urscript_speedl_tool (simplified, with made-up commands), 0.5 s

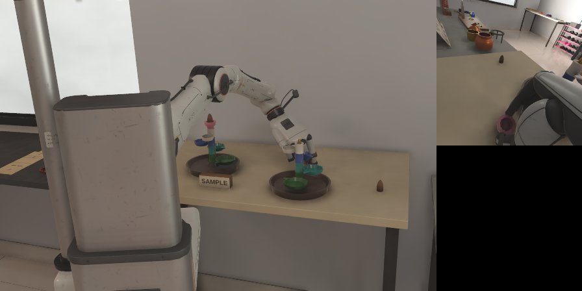R 283 637 1623, 33 94 12, 34 1 -94, 19, tips 21 38 176, 22 95 178, 9 62 102, -14 57 91, -30 56 82. Camera 668, -2 32 95, 100 6 0

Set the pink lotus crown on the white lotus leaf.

speedl(in_tool([0.043, -0.002, -0.115, 0.02, 0.00, -0.06]), a=5)
rq_move(249)
set_thumb([0.001, 0.009, -0.001])
set_index([0.000, -0.007, -0.003])
set_middle([0.000, 0.000, -0.014])
set_ring([0.001, 0.002, -0.013])
set_little([-0.001, 0.004, -0.010])
